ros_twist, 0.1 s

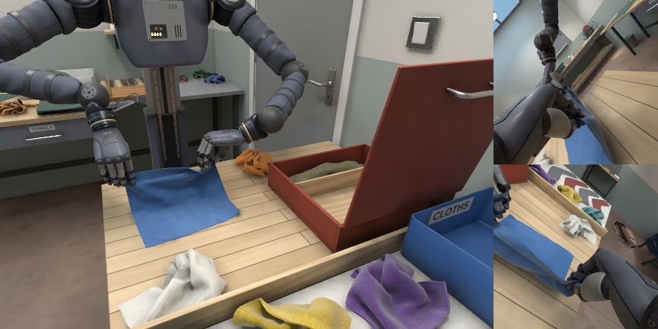R 433 -193 910, -2 9 -100, 100 9 -1, 0, tips 15 42 124, 23 51 126, 2 47 125, -12 47 122, -28 49 109. L 433 12 908, 0 -48 -88, 33 83 -45, 0, tips 13 -43 123, 22 -48 125, 5 -51 127, -12 -47 122, -28 -49 109. Base. Camera 1165 -195 1304, -81 37 -46, 41 91 1

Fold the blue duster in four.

right_twist: {linear: {x: -0.062, y: 0.007, z: -0.067}, angular: {x: 0.00, y: 0.00, z: 0.00}}
right_gripper: {position: 0.001}
right_thumb: {thumb_x: 0.000, thumb_y: 0.000, thumb_z: 0.000}
right_index: {index_x: 0.000, index_y: 0.000, index_z: 0.000}
right_middle: {middle_x: 0.000, middle_y: 0.000, middle_z: 0.000}
right_ring: {ring_x: 0.000, ring_y: 0.000, ring_z: 0.000}
right_little: {little_x: 0.000, little_y: 0.000, little_z: 0.000}
left_twist: {linear: {x: -0.063, y: 0.008, z: -0.063}, angular: {x: 0.00, y: 0.00, z: 0.00}}
left_gripper: {position: 0.000}
left_thumb: {thumb_x: 0.000, thumb_y: 0.000, thumb_z: 0.000}
left_index: {index_x: 0.000, index_y: 0.000, index_z: 0.000}
left_middle: {middle_x: 0.000, middle_y: 0.000, middle_z: 0.000}
left_ring: {ring_x: 0.000, ring_y: 0.000, ring_z: 0.000}
left_little: {little_x: 0.000, little_y: 0.000, little_z: 0.000}
cmd_vel: {linear: {x: 0.000, y: 0.000}, angular: {z: 0.00}}
